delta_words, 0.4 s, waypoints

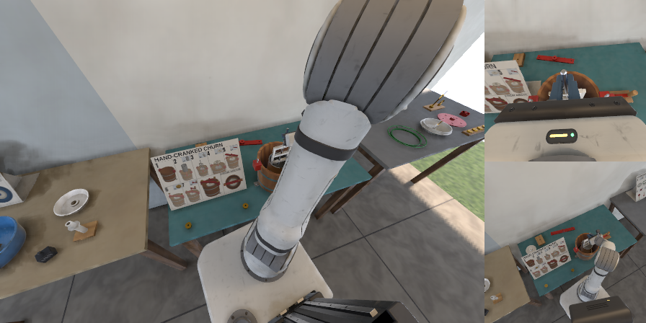R 193 479 545, -27 58 77, 95 0 33, 9. Base. Camera 1564, 0 77 64, 100 0 0

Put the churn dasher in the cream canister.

R down 64 tipaway 0 close 9 B500500500
